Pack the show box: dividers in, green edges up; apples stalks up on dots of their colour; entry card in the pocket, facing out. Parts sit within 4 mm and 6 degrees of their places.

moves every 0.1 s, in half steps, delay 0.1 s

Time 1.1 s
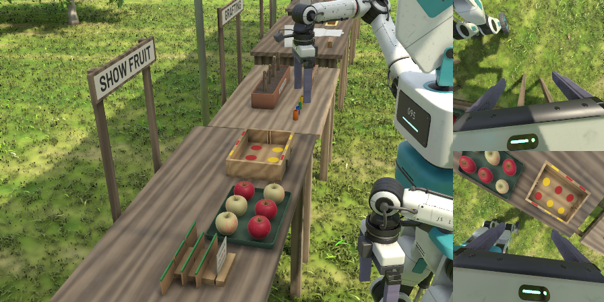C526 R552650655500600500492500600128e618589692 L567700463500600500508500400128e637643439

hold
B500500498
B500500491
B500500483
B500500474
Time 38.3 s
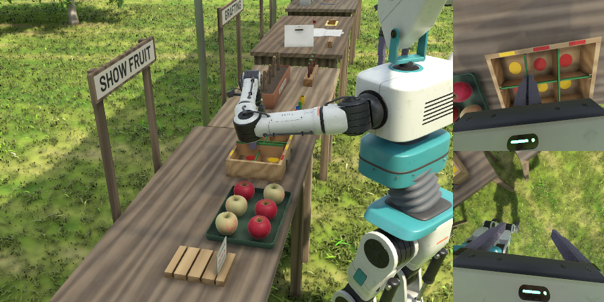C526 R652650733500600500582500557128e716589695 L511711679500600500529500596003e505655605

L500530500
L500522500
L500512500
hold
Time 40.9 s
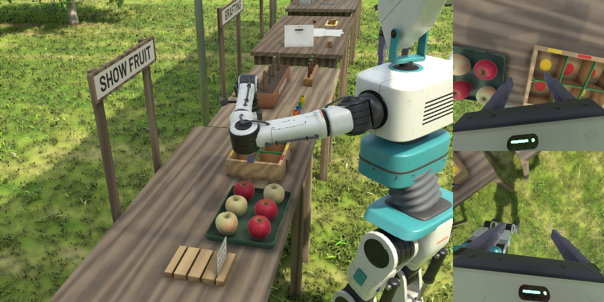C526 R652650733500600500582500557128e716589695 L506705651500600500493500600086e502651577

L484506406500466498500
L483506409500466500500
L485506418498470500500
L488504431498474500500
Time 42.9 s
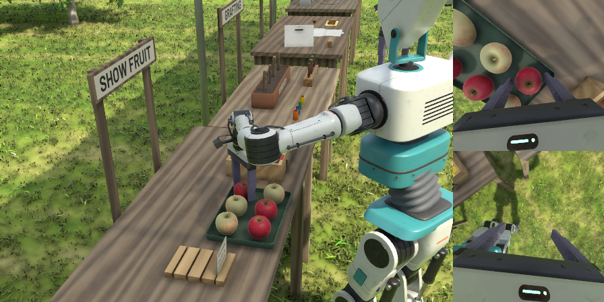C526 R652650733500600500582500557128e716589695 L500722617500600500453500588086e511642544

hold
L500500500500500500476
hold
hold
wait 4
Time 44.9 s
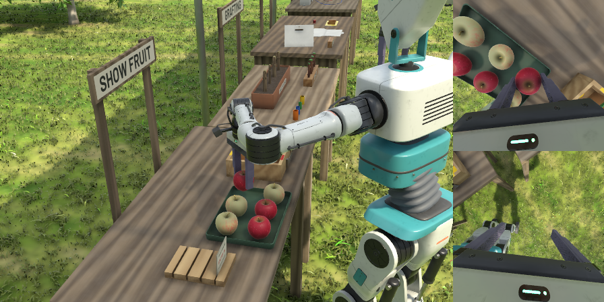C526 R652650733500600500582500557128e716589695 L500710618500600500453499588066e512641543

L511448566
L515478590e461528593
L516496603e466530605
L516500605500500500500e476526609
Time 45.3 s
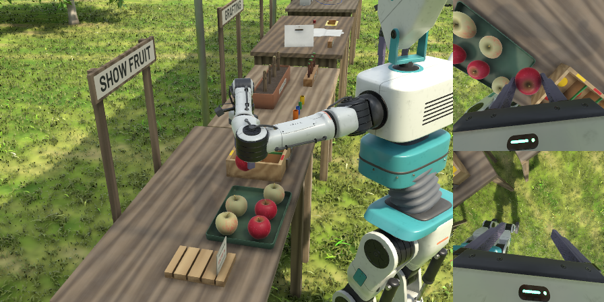C526 R652650733500600500582500557128e716589695 L503700634500600500453500588066e505646557

L516504603
L516504603
L516504603
L516502603
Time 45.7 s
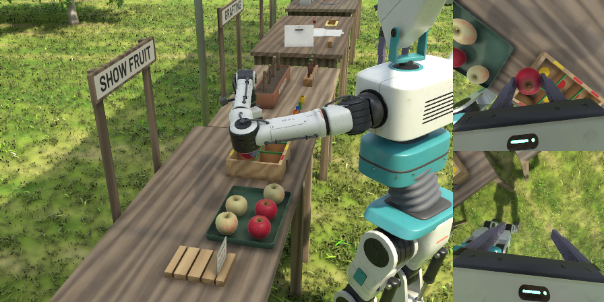C526 R652650733500600500582500557128e716588695 L506701657501600499453501588066e502651582

L516502603
L516502603
L516504603
L516504603
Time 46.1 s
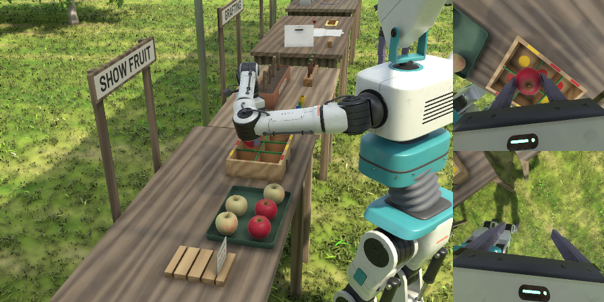C526 R652650733500600500582500557128e716588695 L510702680501600499453501588066e505652605

L516502603
L514502602
L513502592
L510502577
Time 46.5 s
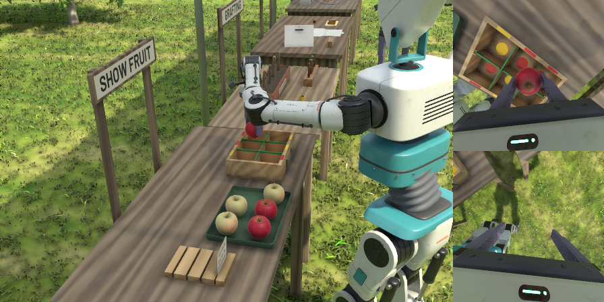C526 R652650733500600500582500557128e716588695 L514703702501600499453502588066e515650626

L507500557
L502500535
L500500516
hold
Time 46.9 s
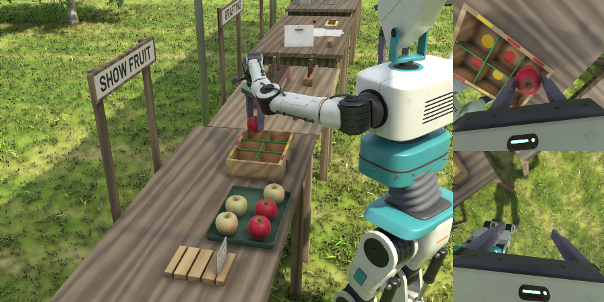C526 R652650733500600500582500557128e716588695 L515703712500600499453501588066e525647639

hold
hold
L500508500
L500518500
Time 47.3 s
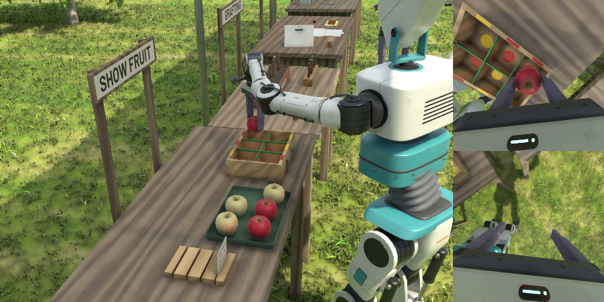C526 R652650733500600500582500557128e716588695 L515703713500600500453500588066e525646639

L500530500
L500540500
L500546498
L500546498
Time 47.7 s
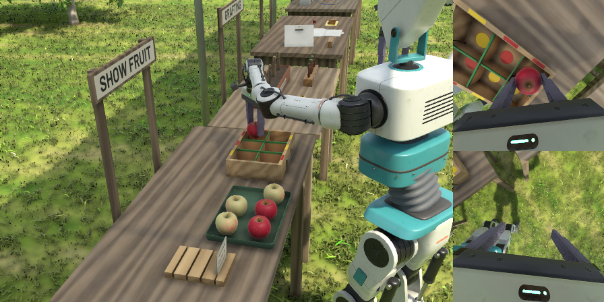C526 R652650733500600500582500557128e716588695 L515711712500600500453500588066e525650639

L500540498e497514495
L500534498
L498524500
L500516500
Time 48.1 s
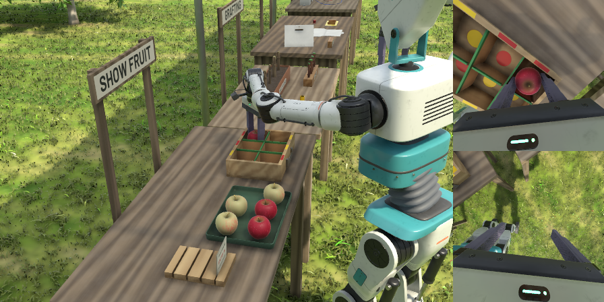C526 R652650733500600500582500557128e716589695 L515719712500600500453500588066e525654638

L500508500
hold
hold
L500502500500500500510
L500502500500500500504
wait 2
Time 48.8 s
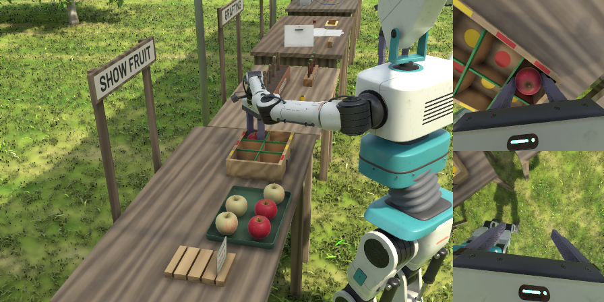C526 R652650733500600500582500557128e716589695 L515721712500600500453500588066e525655638

hold
hold
hold
hold
hold
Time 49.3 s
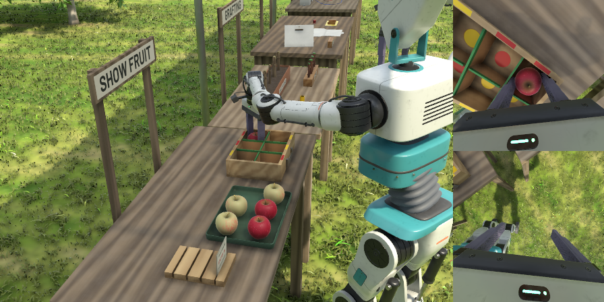C526 R652650733500600500582500557128e716589695 L515721712500600500453500588070e525655638

L500488500
L500470500
L500448500
L501432494500498500516
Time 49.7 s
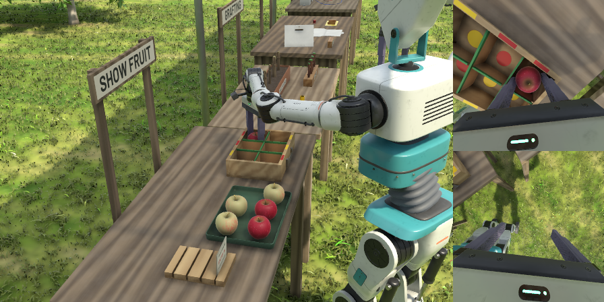C526 R652650733500600500582500557128e716589695 L515717712500600500453500588070e525654638

L504434468
L504444439500500500500
L506472415e439506419
L508496399
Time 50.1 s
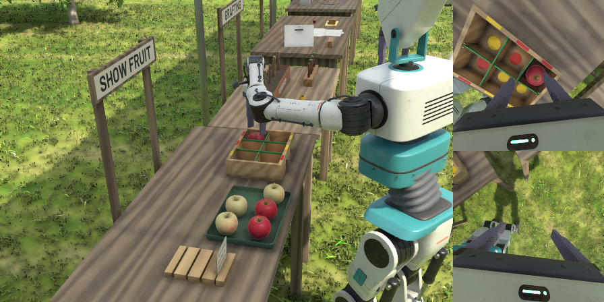C526 R652650733500600500582500557128e716589695 L516703703500600501453499588086e518650631

L510506391
L511506394
L511506394
L512506392
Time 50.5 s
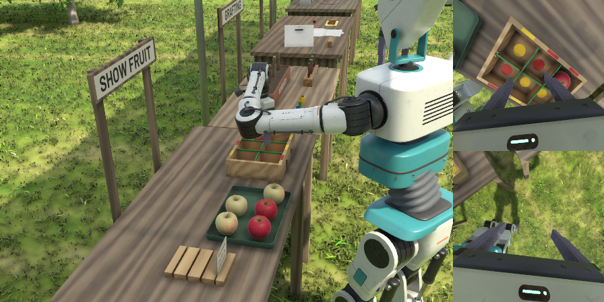C526 R652650733500600500582500557128e716589695 L518704680499600501453499588086e507654610

L510506391
L509506393
L511508394
L511508394e499484395
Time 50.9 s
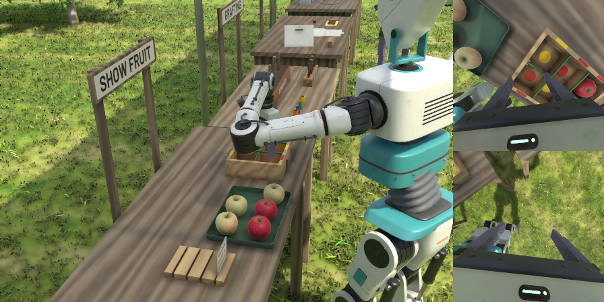C526 R652650733500600500582500557128e716589695 L520705657499600501453499588086e502655588

L511506394e506474392
L509504393e515468388
L509506393
L511506396
